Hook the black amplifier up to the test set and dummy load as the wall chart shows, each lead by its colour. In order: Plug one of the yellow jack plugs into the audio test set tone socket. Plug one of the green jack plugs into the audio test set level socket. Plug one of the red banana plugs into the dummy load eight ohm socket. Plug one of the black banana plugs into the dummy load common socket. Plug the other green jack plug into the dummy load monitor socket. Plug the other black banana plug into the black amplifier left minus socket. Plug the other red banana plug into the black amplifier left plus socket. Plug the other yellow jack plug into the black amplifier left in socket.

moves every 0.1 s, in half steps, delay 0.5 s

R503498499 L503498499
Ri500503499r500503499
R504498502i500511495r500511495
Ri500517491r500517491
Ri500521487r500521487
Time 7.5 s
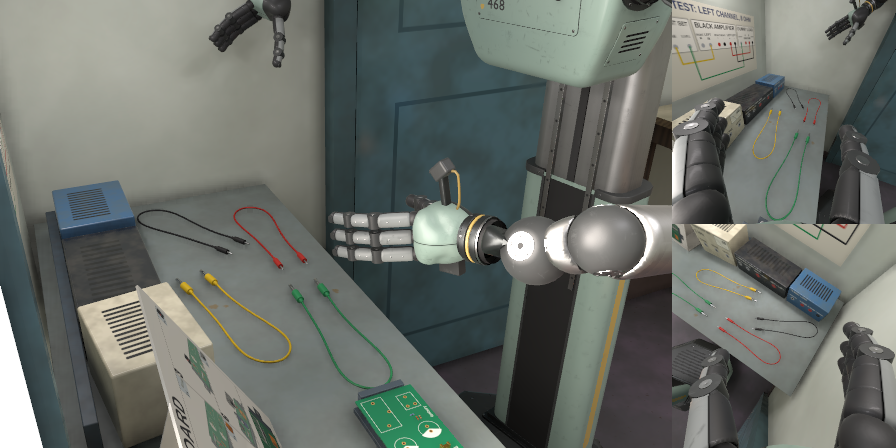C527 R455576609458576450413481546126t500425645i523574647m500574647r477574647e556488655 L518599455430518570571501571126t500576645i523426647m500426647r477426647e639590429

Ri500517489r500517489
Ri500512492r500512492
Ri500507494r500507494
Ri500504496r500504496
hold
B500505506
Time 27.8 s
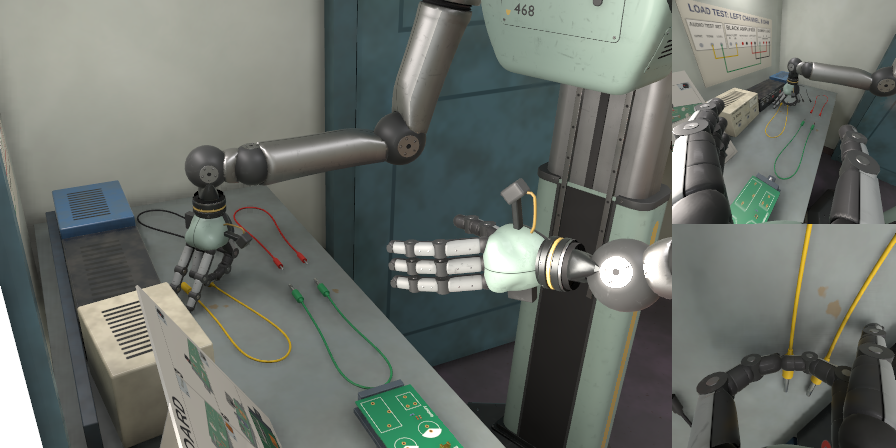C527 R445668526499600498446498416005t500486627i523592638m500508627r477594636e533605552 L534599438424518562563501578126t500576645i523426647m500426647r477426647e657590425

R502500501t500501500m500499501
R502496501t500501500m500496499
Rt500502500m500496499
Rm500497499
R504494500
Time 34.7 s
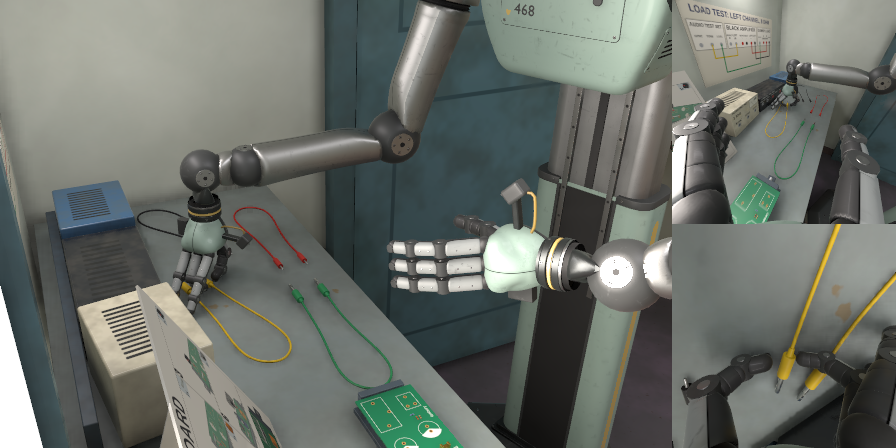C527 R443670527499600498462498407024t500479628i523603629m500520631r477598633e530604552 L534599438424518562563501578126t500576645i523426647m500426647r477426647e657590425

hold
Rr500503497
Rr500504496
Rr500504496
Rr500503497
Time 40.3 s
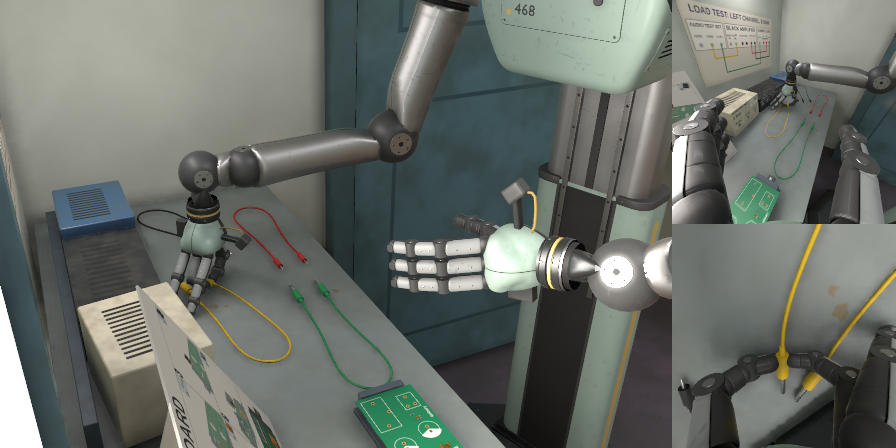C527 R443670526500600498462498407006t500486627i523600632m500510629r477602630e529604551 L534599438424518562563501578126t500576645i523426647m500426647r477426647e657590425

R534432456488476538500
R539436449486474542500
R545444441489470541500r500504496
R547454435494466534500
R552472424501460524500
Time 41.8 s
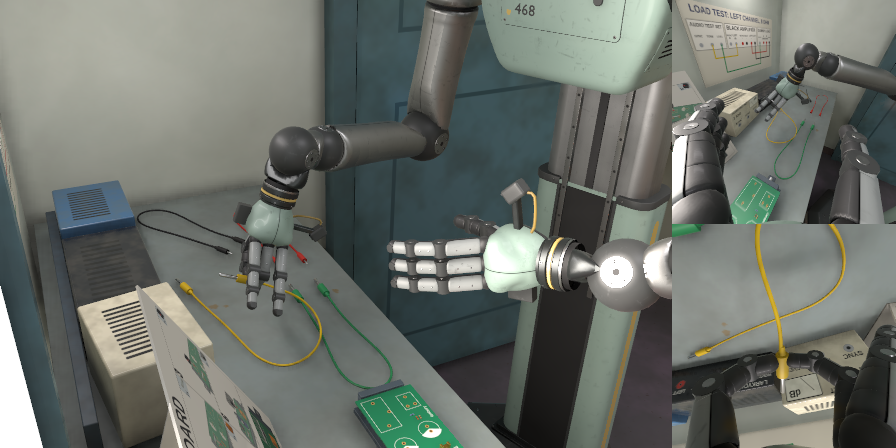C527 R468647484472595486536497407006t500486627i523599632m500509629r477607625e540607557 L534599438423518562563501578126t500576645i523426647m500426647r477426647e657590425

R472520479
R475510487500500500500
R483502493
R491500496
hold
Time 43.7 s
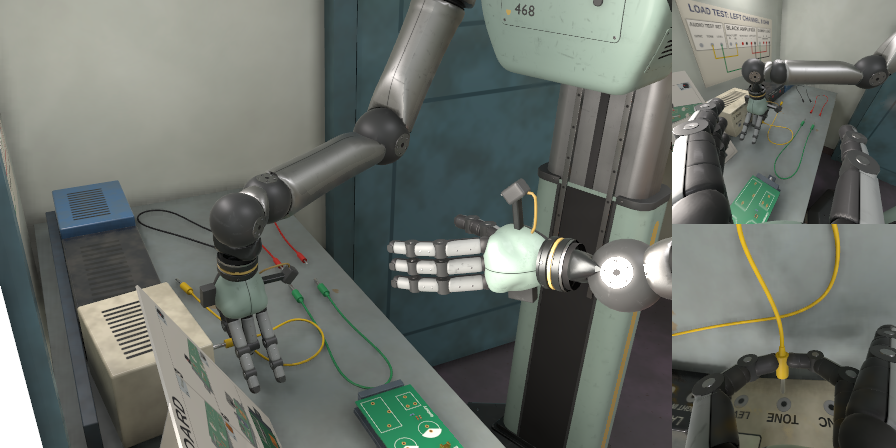C527 R464661468494599510552512415006t500486627i523599632m500509629r477607625e522596533 L534599437423518562563501578126t500576645i523426647m500426647r477426647e657590425

R491496496494500498500
R491498496493500497500
R493498497493500497500
R493498497493500495500
R491498496493500495500
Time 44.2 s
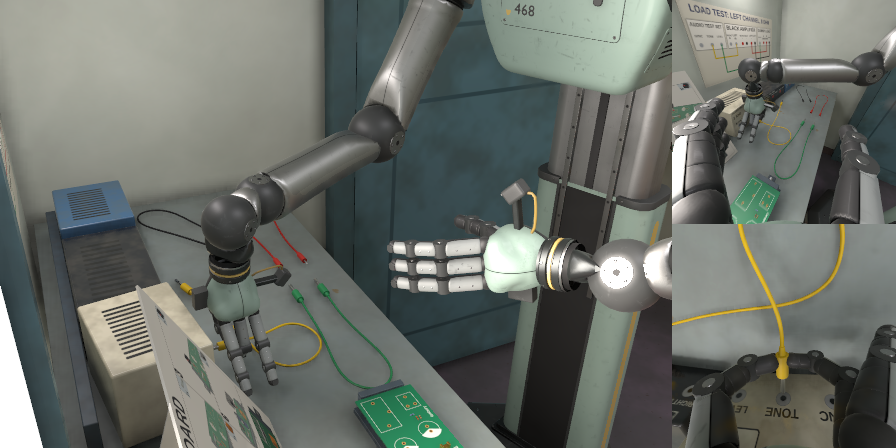C527 R462661467494599510552512415006t500486627i523599632m500509629r477607625e520595531 L534599437423518562563501578126t500576645i523426647m500426647r477426647e657590425

R491498496493500497500
R491498496493500497500
R491496496493500497500
R501498503500500500500
R501498503502500501500
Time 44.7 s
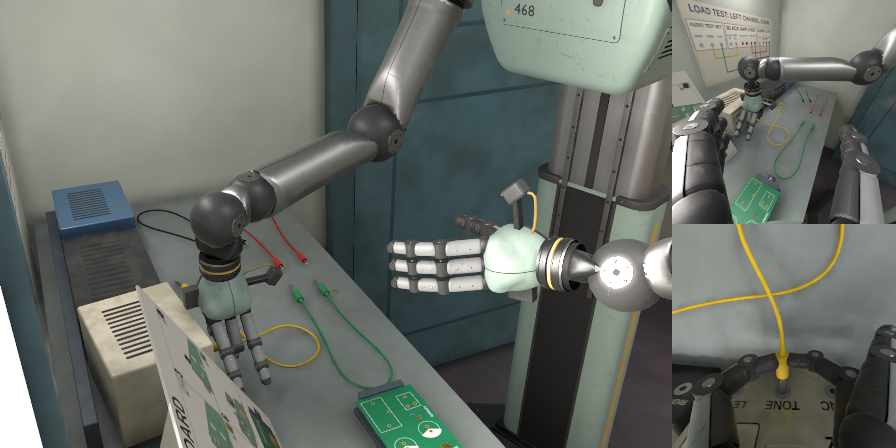C527 R459661465498600504552505415006t500486627i523599632m500509629r477607625e520594529 L534599437423518562563501578126t500576645i523426647m500426647r477426647e657590425

R501500503
hold
hold
hold
R500498500498500499500
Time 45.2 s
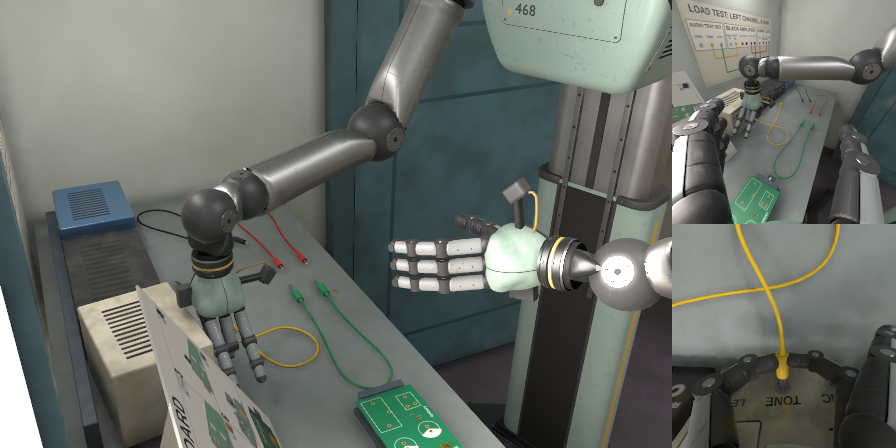C527 R458661464500600500552500415006t500486627i523599632m500509629r477607625e520594528 L534599438423518562563501578126t500576645i523426647m500426647r477426647e657590425

R498496499490500493500
R494496498479500489500
R494496498489500495500
R493498497510500507500
R493498497507500505500
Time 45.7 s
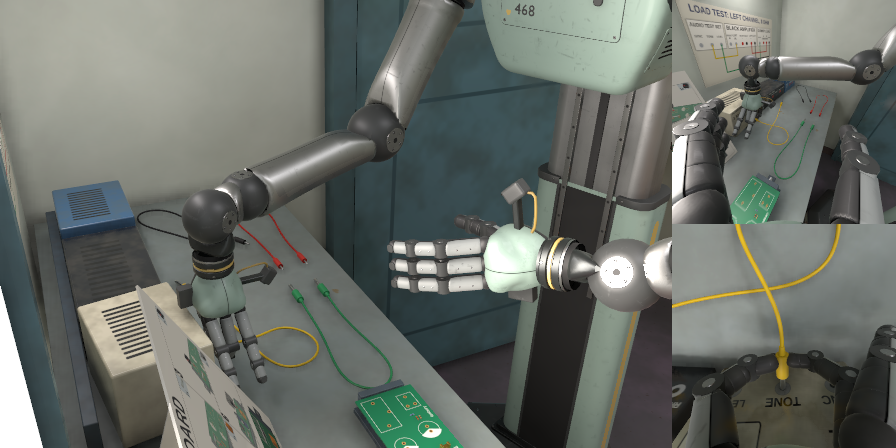C527 R458661464500600500552500415006t500486627i523599632m500509629r477607625e520594528 L534599437423518562563501578126t500576645i523426647m500426647r477426647e657590425

R492496499489500495500
R493496497493500497500
R493498497510500507500
R494498498514500508500
R494498498507500505500
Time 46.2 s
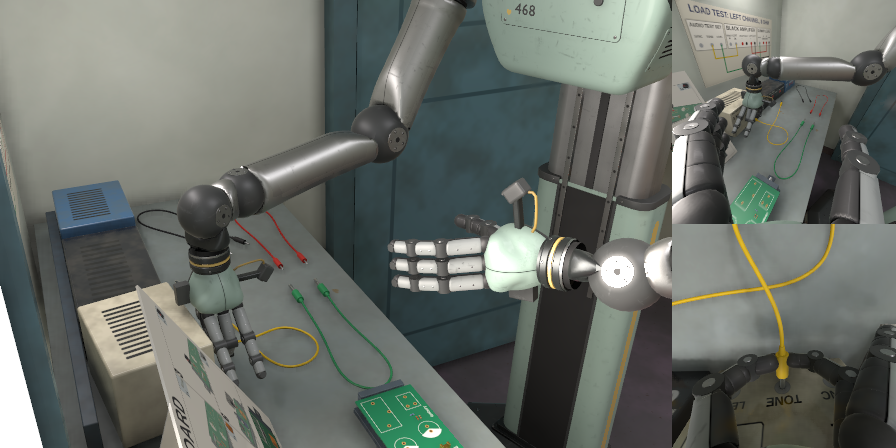C527 R458661464502600497552496415006t500486627i523599632m500509629r477607625e520594528 L535599438423518562563501578126t500576645i523426647m500426647r477426647e657590425

hold
hold
R494496498496500498500
R493496497486500492500
R491496496481498494500
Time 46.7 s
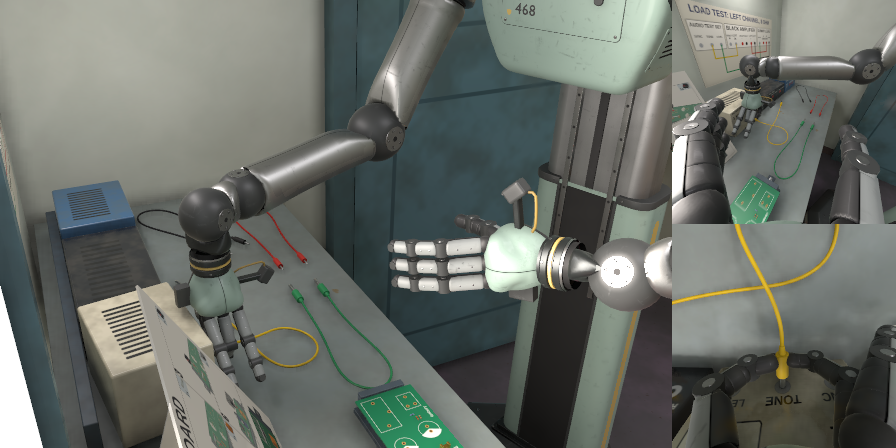C527 R458661464501600498553498415006t500486627i523599632m500509629r477607625e520593528 L535599438423518562563501578126t500576645i523426647m500426647r477426647e657590425

R492496494488498512500
R492496494498498530500
R497498497504498536500
R498498495500498535500
R496496494483496525500
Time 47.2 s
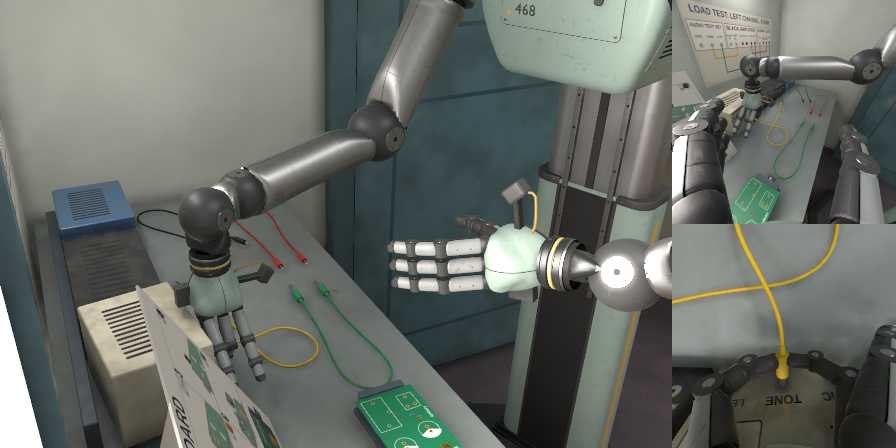C527 R457661464504600493553492415006t500486627i523599632m500509629r477607625e521594528 L535599438423518562563501578126t500576645i523426647m500426647r477426647e657590425

R494494493469496517500
R495494491464498513500
R493492491467498516500
R493494491482498527500
R494494489500498535500
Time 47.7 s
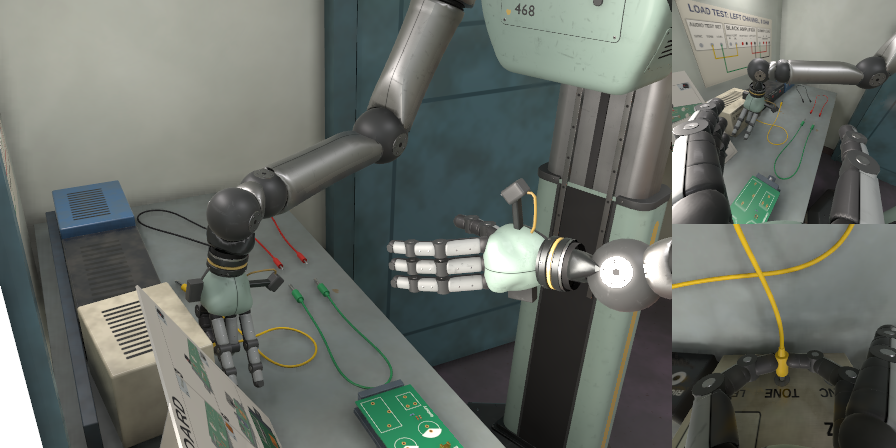C527 R456661463480598492555504416006t500485628i523599632m500509629r477607625e522598539 L534599438424518562563501578126t500576645i523426647m500426647r477426647e657590425

R492496488514498534500
R491496490516496524500
R489494489502498501500
R489492489486498481500
R493492491478498480500
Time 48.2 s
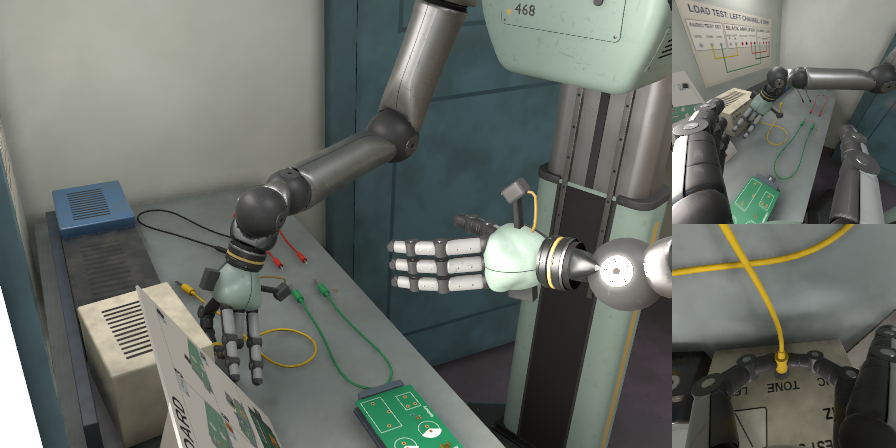C527 R455661463464588469556494418007t500484628i523599632m500509629r477607625e528603553 L534599438424518562563501578126t500576645i523426647m500426647r477426647e657590425

R493494491481500488500
R495494491503500503500
R495496491522498516500
R493498491527498518500
R491498490519500512500
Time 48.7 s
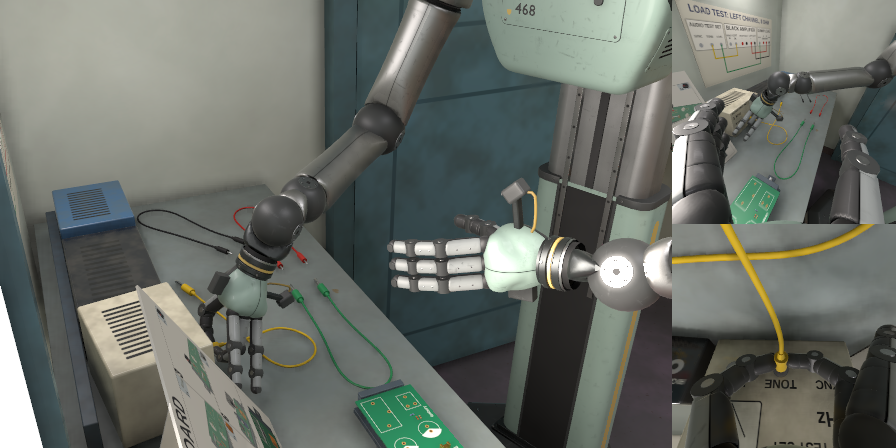C527 R454661462459587471558500418007t500484628i523599632m500509629r477607625e527603555 L534599438424518562563501578126t500576645i523426647m500426647r477426647e657590425

R491496490496500498500
R493494491477498488500
R493494491469498485500
R493494491477500488500
R493496491501500503500
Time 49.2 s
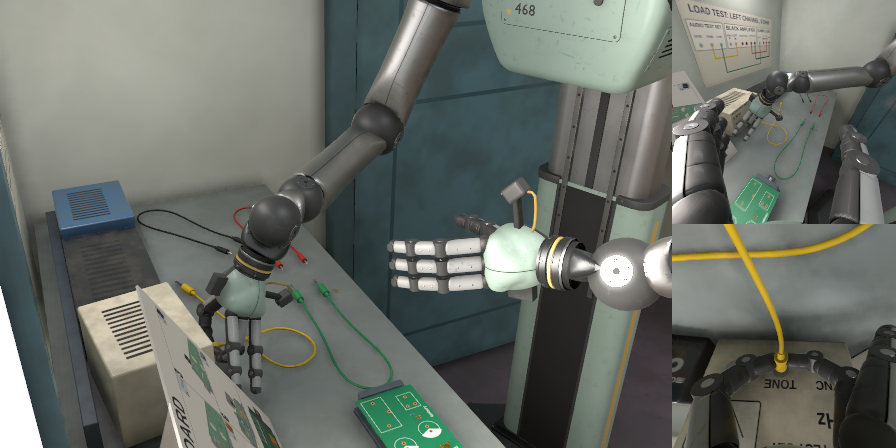C527 R454661462455587478557510419007t500484628i523599632m500509629r477607625e521601554 L534599438423518562563501578126t500576645i523426647m500426647r477426647e657590425

R493496491522498516500
R493498491527498518500
R493498491519500512500
R495496491496500498500
R495496491481498490500
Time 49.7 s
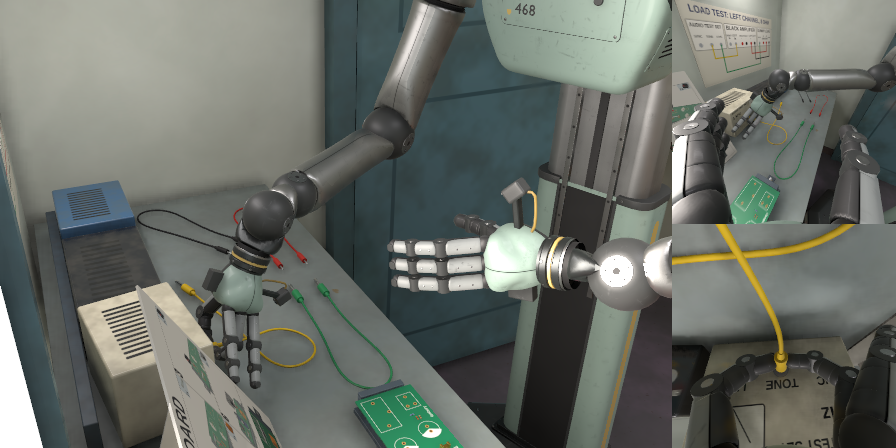C527 R454661462462586467557495418007t500484628i523599632m500509629r477607625e526603554 L534599438423518562563501578126t500576645i523426647m500426647r477426647e657590425

R496496494483498493500
hold
R497496492498500499500
hold
hold
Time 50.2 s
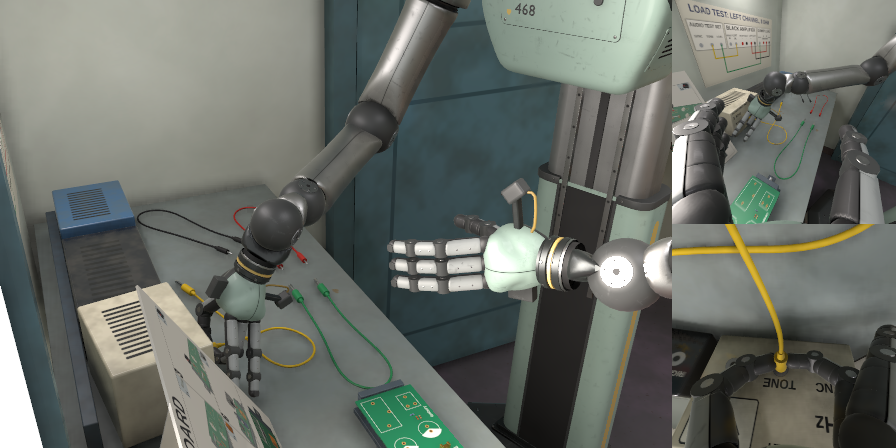C527 R453661462455587479557510419007t500484628i523599632m500509629r477607625e521600554 L534599438423518562563501578126t500576645i523426647m500426647r477426647e657590425

R495496491496498500500
R493494491487498495500
R491494490485498494500
R491496490503498503500
R492496492520500515500
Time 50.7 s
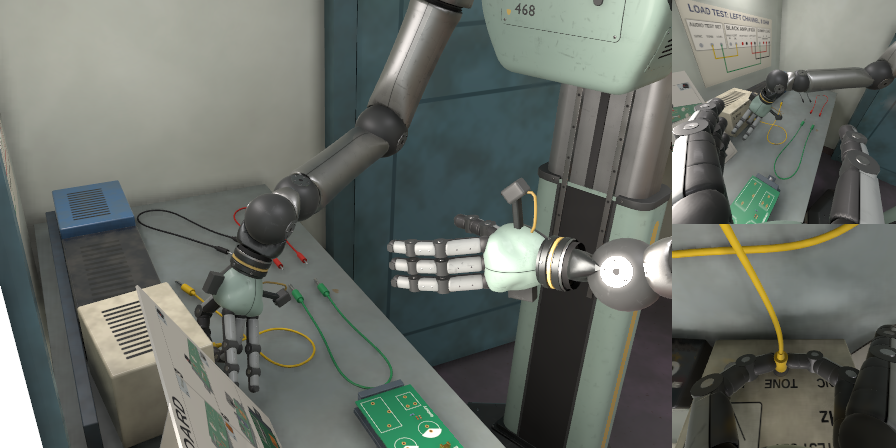C527 R453661462458587473558502418007t500484628i523599632m500509629r477607625e524602554 L534599438423518562563501578126t500576645i523426647m500426647r477426647e657590425

R492498492525500517500
R491498492519500512500
R491496492496498498500
R491494492475498487500
R492492492470500483500
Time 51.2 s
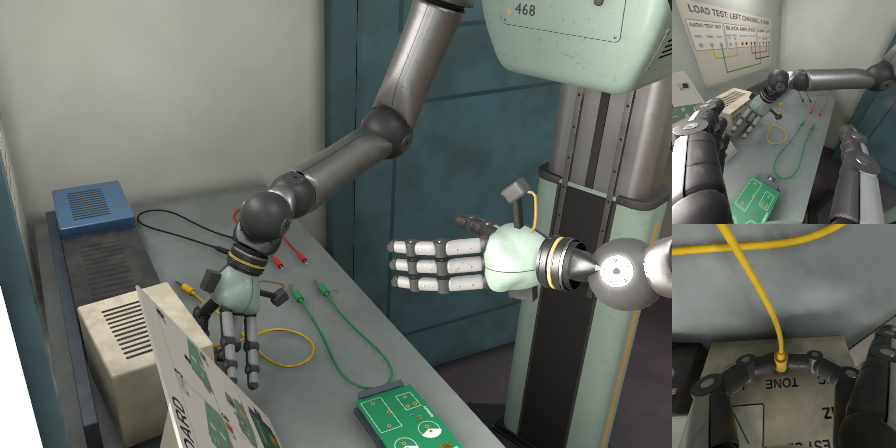C527 R453661462459587472558501419007t500484628i523599632m500509629r477607625e523601554 L535599438423518562563501578126t500576645i523426647m500426647r477426647e657590425

R493492495479500489500
R492494494501500503500
R492496492522500516500
R492498492527500518500
R490498493523500516500
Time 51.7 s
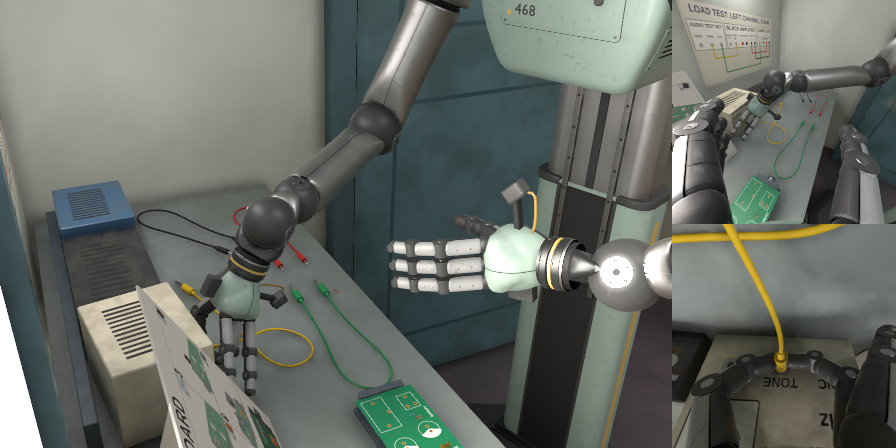C527 R452661461457587474558504419007t500484628i523599632m500509629r477607625e523601553 L534599438423518562563501578126t500576645i523426647m500426647r477426647e657590425

hold
hold
hold
R497500501500500500500t500511494m500484490r500499500
R494498498t500503499m500495498
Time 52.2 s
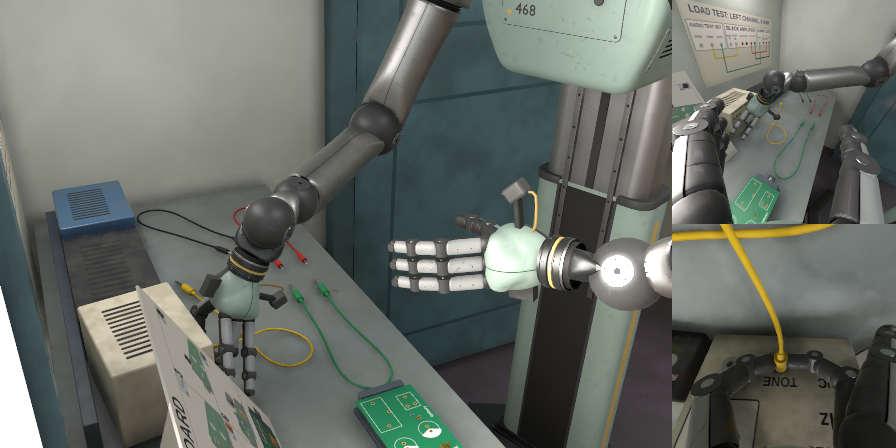C527 R451661461454586480558512419008t500484628i523599632m500509628r477607625e518599552 L535599438423518562563501578126t500576645i523426647m500426647r477426647e657590425

R491498496t500499500m500499500r500501500
R492496494499498502500m500500501
R494498498t500499500m500501500
Rt500499500
Rt500496500m500504500
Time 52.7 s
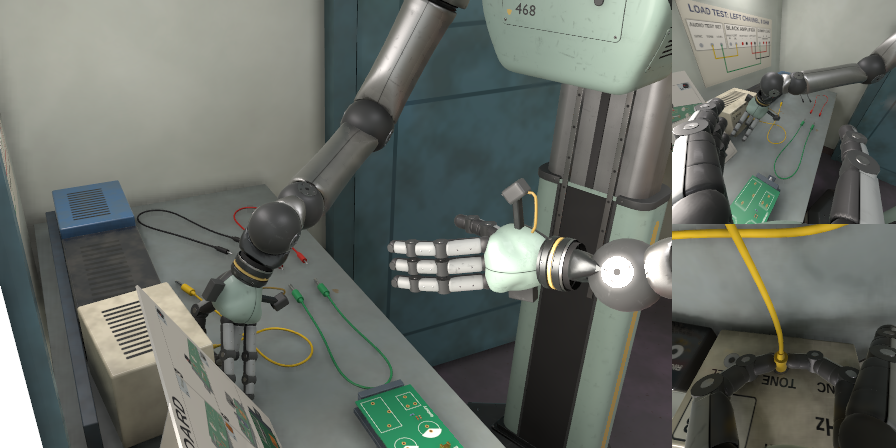C527 R451661461452586483557516420008t500483628i523599632m500509628r477604627e517599552 L534599437423518562563501578126t500576645i523426647m500426647r477426647e657590425

Rt500493501i500501499m500510501r500499501
Rt500493501i500502498m500510501r500498502
Rt500497500i500503497m500507501r500498503
Rt500501500m500502501
Rr500498502
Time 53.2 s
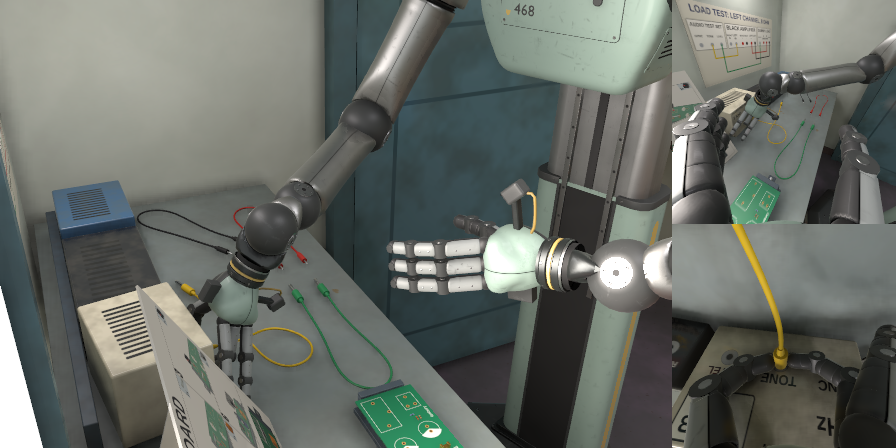C527 R450661460451586483558517420013t500481628i523599632m500511629r477606626e516598551 L534599437423518562563501578126t500576645i523426647m500426647r477426647e657590425

Rt500502500i500504496
R503498503r500501499
R505498504r500501499
R505500504
R505498504
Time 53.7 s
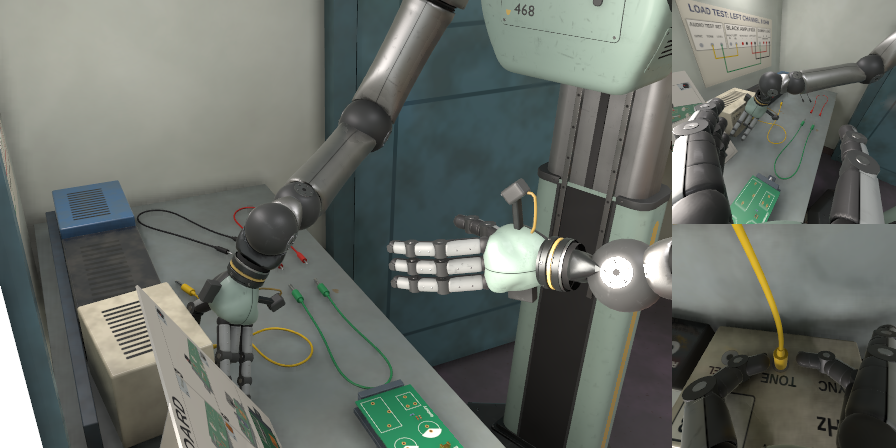C527 R450661460451586483558517420026t500477629i523599632m500520631r477603629e517598552 L534599437423518562563501578126t500576645i523426647m500426647r477426647e657590425

R506496507
R509492508
R518484510
R527476514496500498500
R541466522492500494500
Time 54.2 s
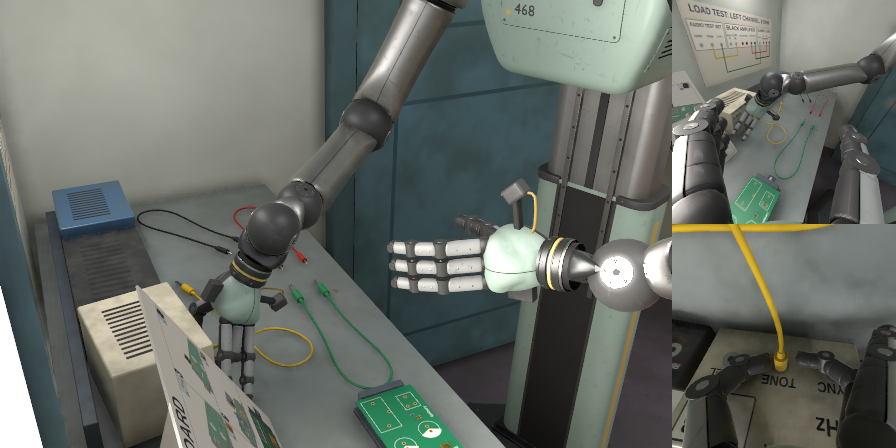C527 R451661461451586483558517420024t500478629i523599632m500520631r477602630e517599552 L534599437424518562563501578126t500576645i523426647m500426647r477426647e657590425

R550454530487502490500
R553452538479510487500
R547458542474520485500
R540466545473530482500
R531474546474538480500
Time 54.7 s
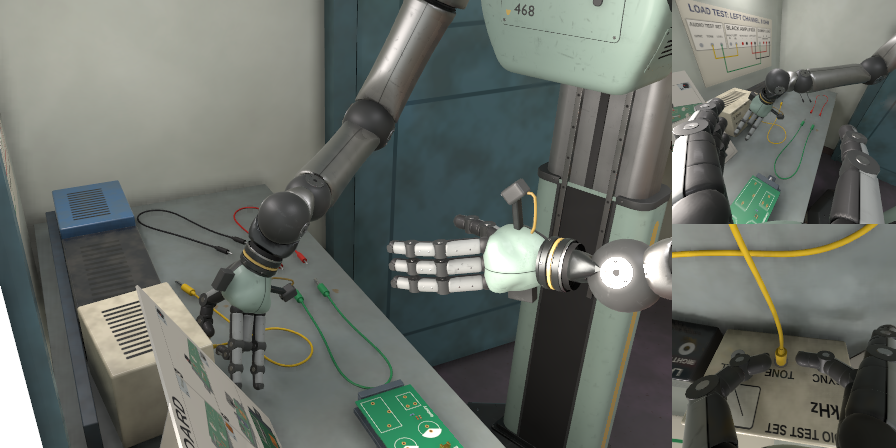C527 R456657463452586481558514420024t500478629i523599632m500520631r477602630e518600556 L534599437424518562563501578126t500576645i523426647m500426647r477426647e657590425

R526478546473544477500
R526480546473544477500
R527486549476546479500
R525490548480546481500
R523494547482546481500
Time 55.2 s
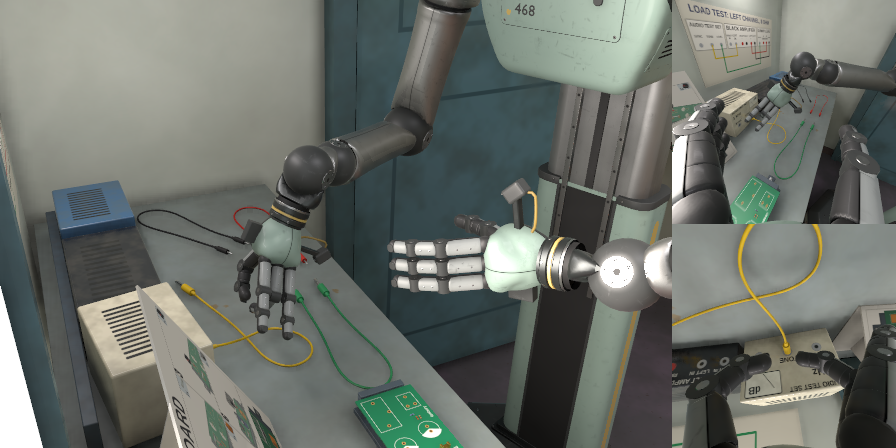C527 R469645476460586469539485409024t500478629i523599632m500520631r477602630e543607567 L534599438423518562563501578126t500576645i523426647m500426647r477426647e657590425

R526498546484546482500
R526500546484546480500
R526504546484546480500
R526510546488548482500
R526518546492548479500
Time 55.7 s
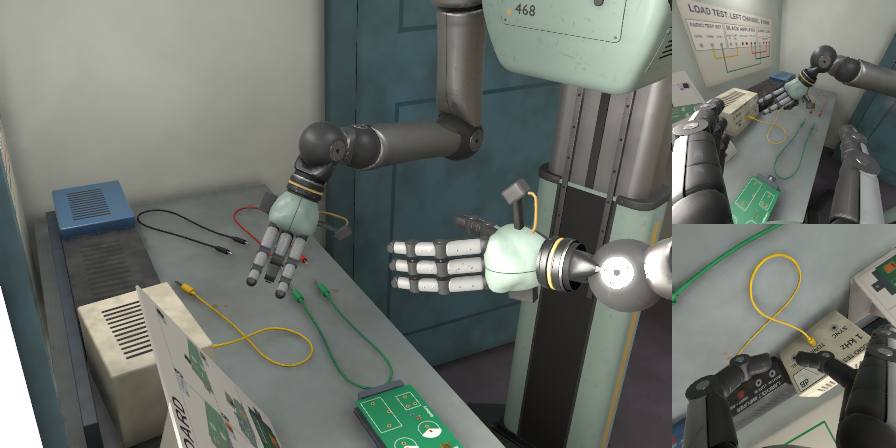C527 R477642488463587467492461408024t500478629i523599632m500520631r477602630e565607566 L534599437424518562563501578126t500576645i523426647m500426647r477426647e657590425

R524524545492546477500
R524530545494548478500
R523532542499546478500
R517536536503540477500
R507542525508530475500
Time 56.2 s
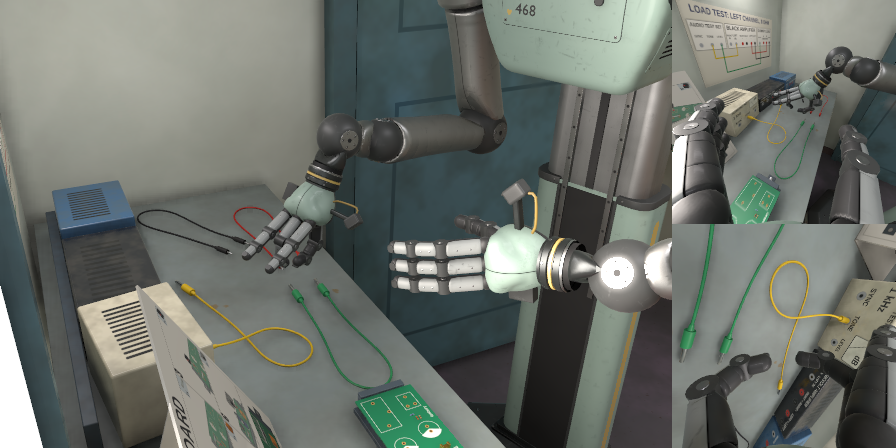C527 R484644501465589472446456428024t500478629i523599632m500520631r477602630e575605570 L535599437423518562563501578126t500576645i523426647m500426647r477426647e657590425

R499548513514520473500
R491548501519510471500
R486542496520504474500
R489528495514500482500
R494516498507500490500
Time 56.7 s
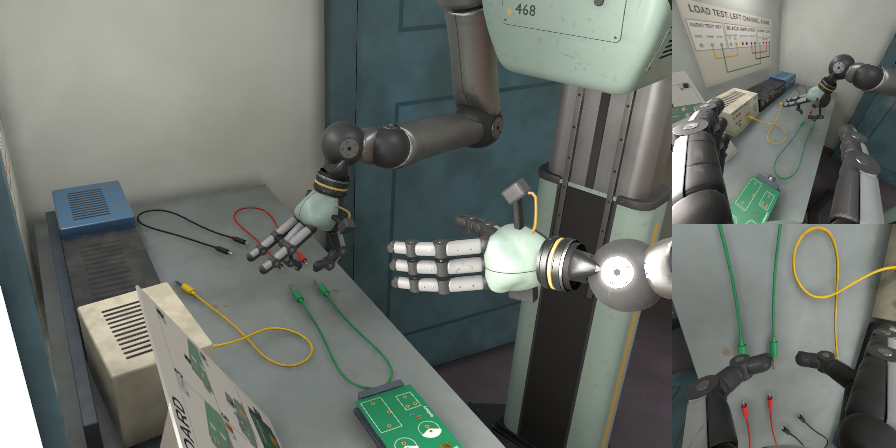C527 R490654511476596484415472456024t500478629i523599632m500520631r477602630e570606575 L535599438423518562563501578126t500576645i523426647m500426647r477426647e657590425

R499506502502500494500
hold
hold
hold
hold
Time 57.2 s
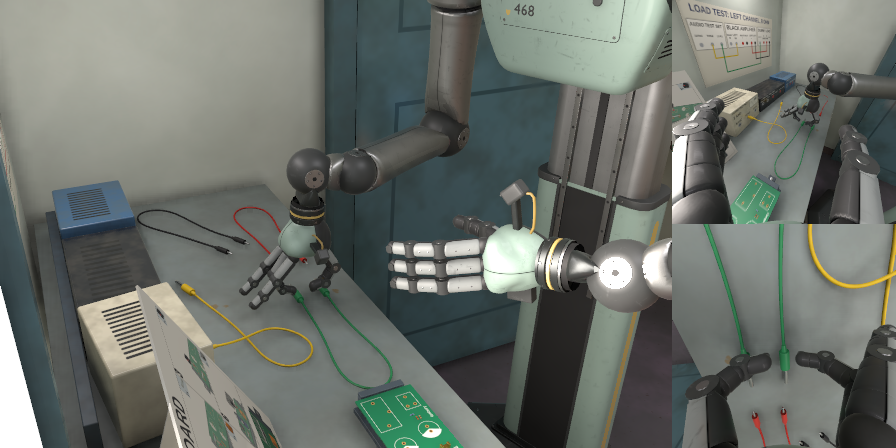C527 R487664510495600498409495459024t500478629i523599632m500520631r477602630e556608569 L534599437424518562563501578126t500576645i523426647m500426647r477426647e657590425

hold
R501500503
R500502504
R498502506500502500500
R497504507
R496506509
R496506509500502500500
R497504507
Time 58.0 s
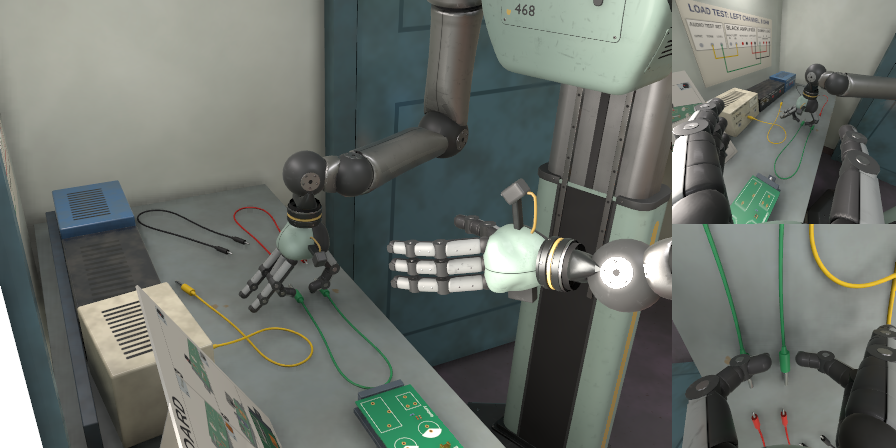C527 R487664510496600499409496458024t500478629i523599632m500520631r477602630e556608568 L534599437423518562563501578126t500576645i523426647m500426647r477426647e657590425

R497504507498502499500
R497506507
R498508506
R499508502
R501508503
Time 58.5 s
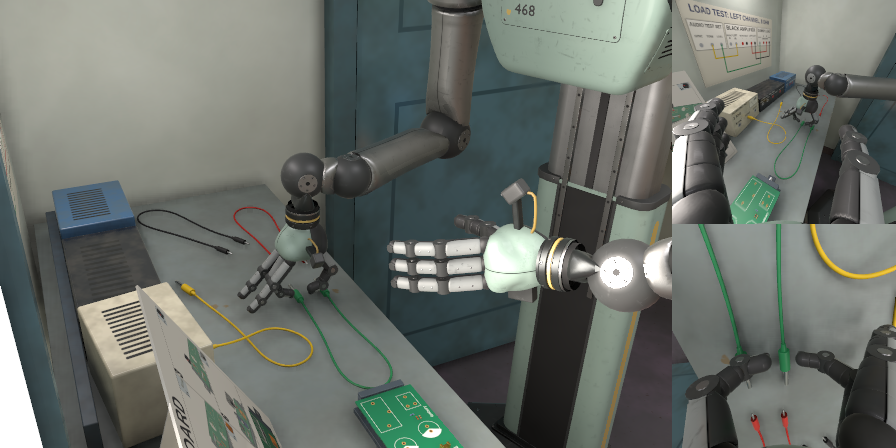C527 R486666512496600499409496460024t500478629i523599632m500520631r477602630e556608568 L534599437423518562563501578126t500576645i523426647m500426647r477426647e657590425

R501508503
R502510501
R501498503
hold
hold
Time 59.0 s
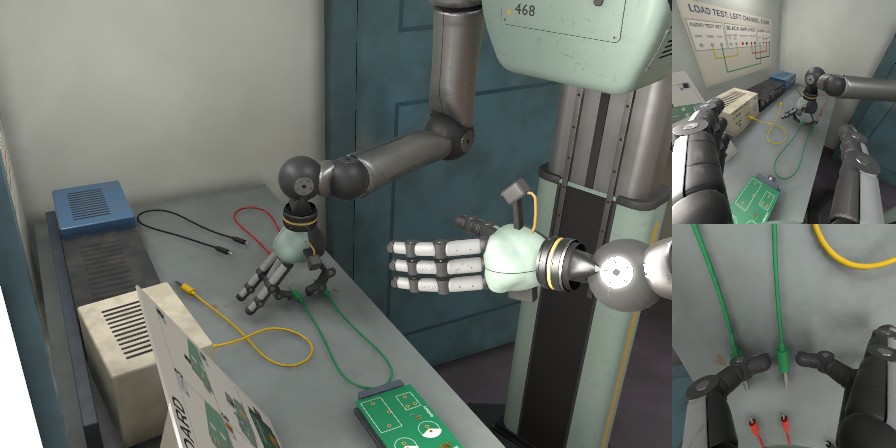C527 R486668513497600498408496461024t500478629i523599632m500520631r477602630e558608566 L534599437423518562563501578126t500576645i523426647m500426647r477426647e657590425

hold
hold
hold
R500500500
R500502500
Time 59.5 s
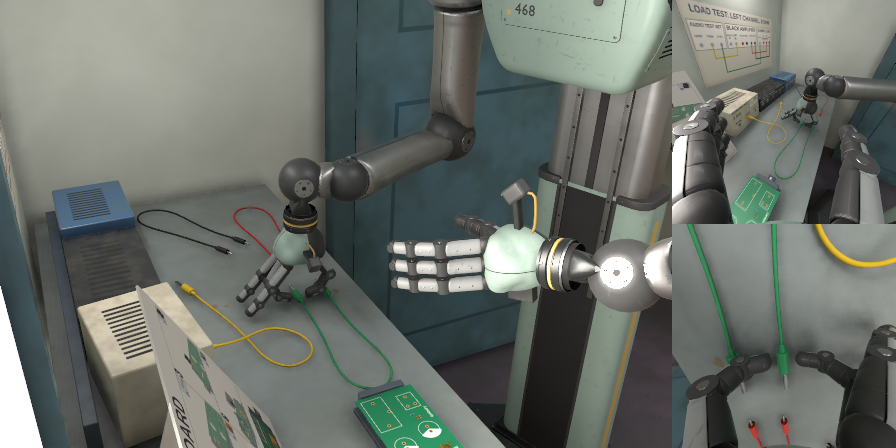C527 R486669513497600498408496461024t500478628i523599632m500520631r477602630e558608566 L534599437423518562563501578126t500576645i523426647m500426647r477426647e657590425

hold
hold
hold
hold
R502498501
R503498499
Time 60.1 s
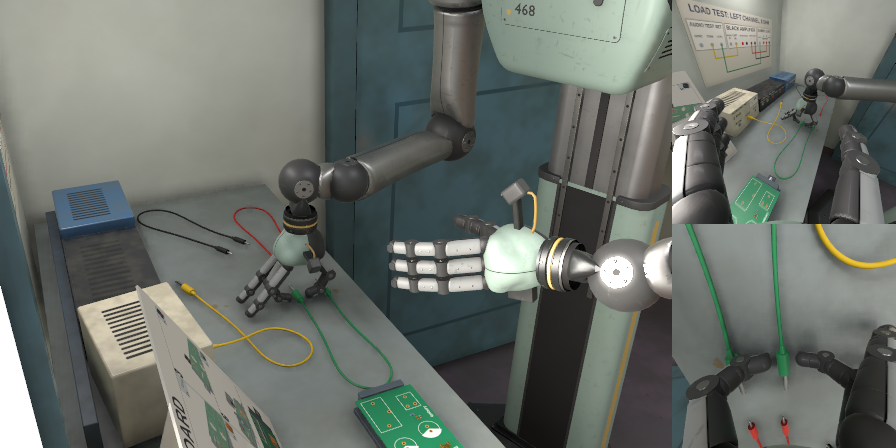C527 R486669513497600498408496461024t500478628i523599632m500520631r477602630e558608565 L534599437423518562563501578126t500576645i523426647m500426647r477426647e657590425

R503496497
R504494495
R505494493
R503498493
R503498493
R503500493
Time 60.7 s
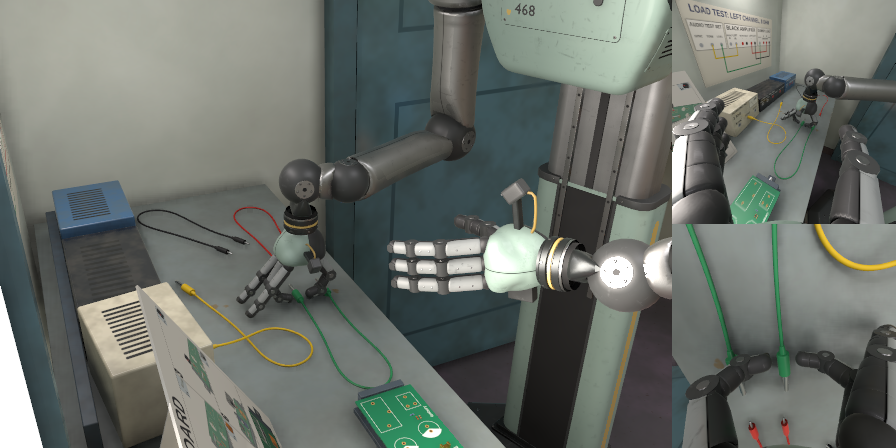C527 R486669512497600498408496461024t500478628i523599632m500520631r477602630e558608566 L534599437423518562563501578126t500576645i523426647m500426647r477426647e657590425

R505500493
R505502493
R503504497
R501506498
R500508500
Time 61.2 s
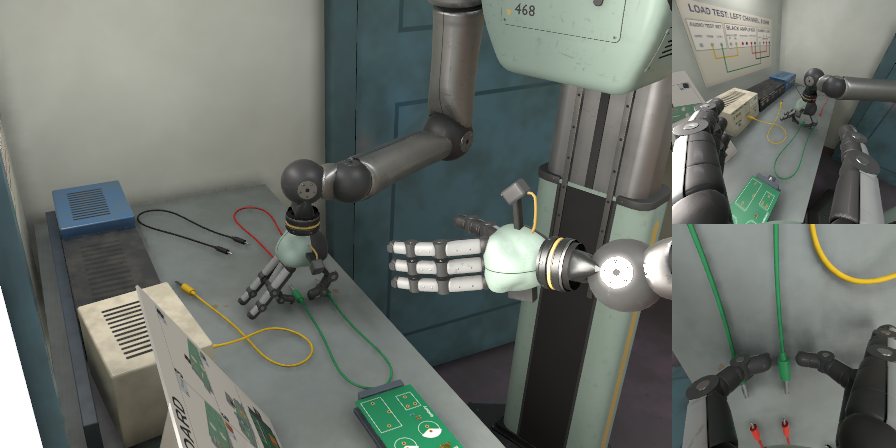C527 R487668510497600498408496461024t500478628i523599632m500520631r477602630e557608566 L534599437423518562563501578126t500576645i523426647m500426647r477426647e657590425

R501510503
R501510503
R499498502t500500501
Rt500500502
hold
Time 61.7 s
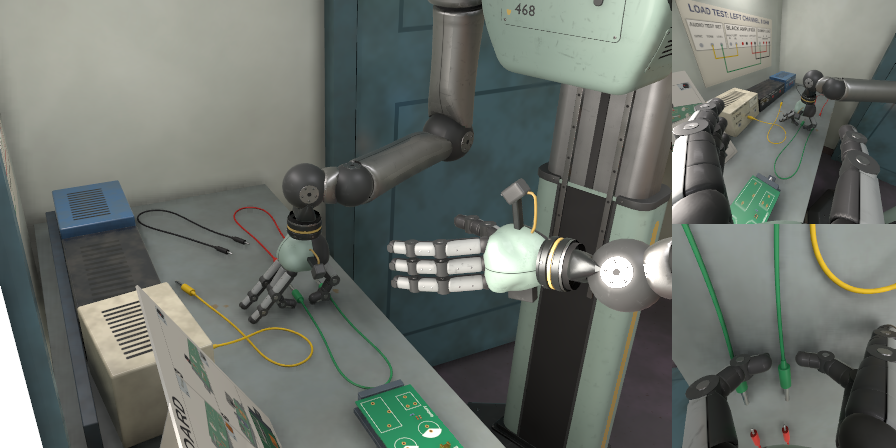C527 R488670509497600498408496461024t500478628i523599632m500520631r477602630e557608565 L534599437423518562563501578126t500576645i523426647m500426647r477426647e657590425

hold
hold
hold
R502502501
hold
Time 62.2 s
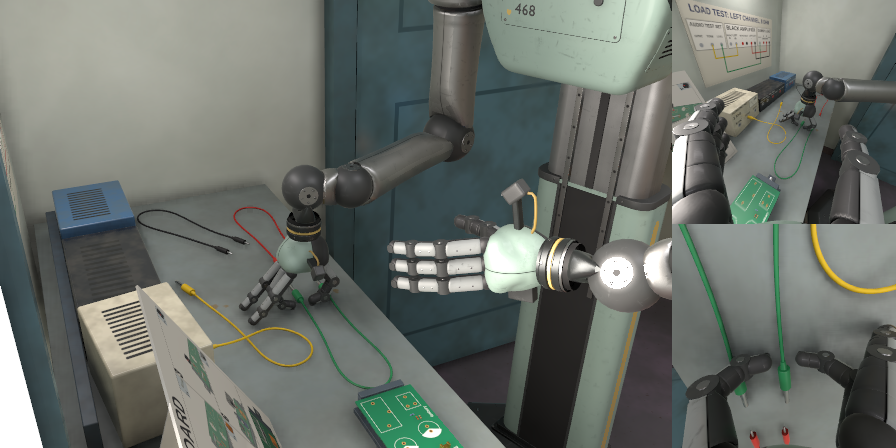C527 R487670509497600498408497461024t500478629i523599632m500520631r477602630e557608564 L534599437423518562563501578126t500576645i523426647m500426647r477426647e657590425

hold
R500502504
R499502508t500499501
R495502513
R493502517
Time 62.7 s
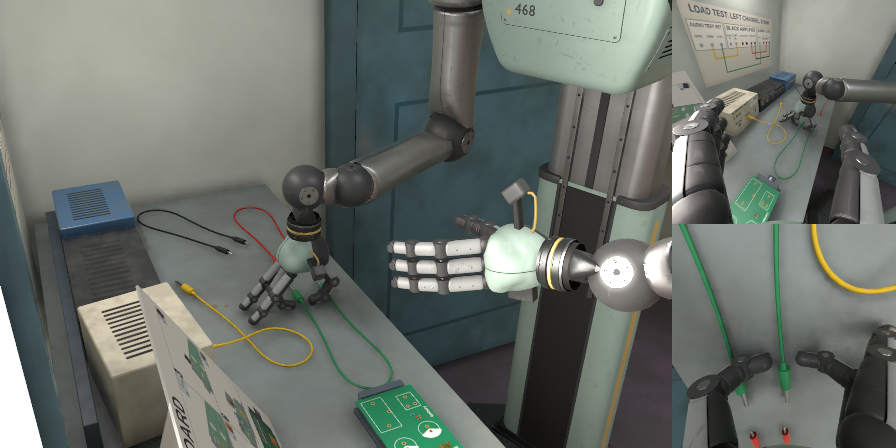C527 R488670509497600498408496461023t500479629i523599632m500520631r477602630e558608564 L534599438423518562563501578126t500576645i523426647m500426647r477426647e657590425

R494502519
R494502519
R495502517t500498501
R497502512
R499502508
